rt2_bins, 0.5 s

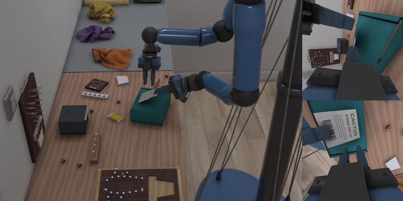R 495 -3 122, -1 14 -99, 100 9 0, 24. L 433 53 116, 91 9 -41, -40 -4 -91, 0. Base. Camera -52 1534 1173, 27 -77 -58, -95 -32 -1

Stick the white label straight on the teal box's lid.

0 120 172 111 128 128 129 191 121 127 100 128 128 128 255 128 128 128
